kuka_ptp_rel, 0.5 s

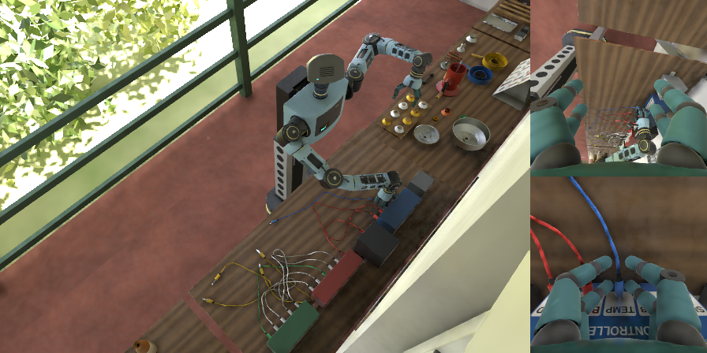R joints 62 2 -79 56 62 -82 -37, 514 6 845, -1 0 -100, 0 100 0, 16, tips 19 -16 131, 19 16 131, -19 16 131, -19 -16 131. L joints 86 112 -67 122 116 -99 -155, 297 410 1136, 4 -27 -96, 98 17 -1, 88, tips 19 52 131, 19 -52 131, -19 -52 131, -19 52 131. Torso joints 759. Base. Camera 774 -1025 2594, -40 35 -85, 72 70 -5

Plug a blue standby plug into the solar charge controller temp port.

R: PTP_REL {A1 -0.05, A2 0.06, A3 -0.04, A4 0.19, A5 -0.19, A6 -0.03, A7 0.37}
R: GRIP(6.9)
R: SET_thumb({thumb_x 0.0, thumb_y 5.7, thumb_z -0.1})
R: SET_index({index_x 0.0, index_y -3.9, index_z 0.1})
R: SET_middle({middle_x 0.0, middle_y -4.9, middle_z 0.0})
R: SET_ring({ring_x 0.0, ring_y 4.7, ring_z 0.0})
L: GRIP(88.4)
